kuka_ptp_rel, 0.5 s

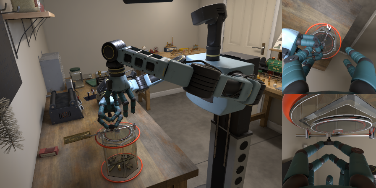R joints 62 24 -51 80 -75 56 42, 579 49 238, 15 92 -35, -99 15 -1, 20, tips 19 -18 130, 19 18 130, -19 6 126, -19 -6 126. L joints 111 15 -88 62 -75 105 164, 539 74 305, 0 0 -100, -41 91 0, 81, tips 18 48 131, 19 -49 132, -19 -48 131, -19 48 132. Torso joints 752. Base. Camera 698 756 642, -31 -87 -38, -93 36 -6

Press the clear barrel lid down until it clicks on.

R: PTP_REL {A1 -0.88, A2 1.13, A3 -0.13, A4 2.58, A5 -0.54, A6 -1.12, A7 1.32}
R: GRIP(4.9)
L: GRIP(80.3)
